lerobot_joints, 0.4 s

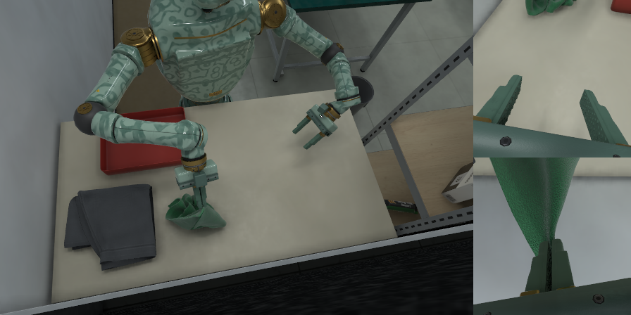R joints 110 42 -88 101 -153 99 28, 641 -228 310, 68 -14 -72, 4 99 -16, 3. L joints 54 51 -32 102 126 -89 -37, 525 198 203, 17 -75 -64, -96 0 -27, 71. Torso joints 274. Base. Camera 836 -250 1136, -32 19 -93, 38 92 6
{"right_j1.pos": 110.4, "right_j2.pos": 42.4, "right_j3.pos": -87.8, "right_j4.pos": 101.3, "right_j5.pos": -153.0, "right_j6.pos": 99.1, "right_j7.pos": 28.0, "right_grip.pos": 3, "left_j1.pos": 53.7, "left_j2.pos": 51.2, "left_j3.pos": -31.9, "left_j4.pos": 102.4, "left_j5.pos": 126.0, "left_j6.pos": -89.1, "left_j7.pos": -36.6, "left_grip.pos": 64, "t1.pos": 273.9, "forward.pos": 0.0, "left.pos": 0.0, "turn_left.pos": 0.0}

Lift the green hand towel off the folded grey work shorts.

{"right_j1.pos": 121.5, "right_j2.pos": 37.7, "right_j3.pos": -92.2, "right_j4.pos": 103.5, "right_j5.pos": -150.5, "right_j6.pos": 103.6, "right_j7.pos": 27.6, "right_grip.pos": 3, "left_j1.pos": 53.8, "left_j2.pos": 51.2, "left_j3.pos": -31.9, "left_j4.pos": 102.6, "left_j5.pos": 126.0, "left_j6.pos": -89.1, "left_j7.pos": -36.5, "left_grip.pos": 64, "t1.pos": 273.2, "forward.pos": -0.1, "left.pos": 0.0, "turn_left.pos": 0.0}
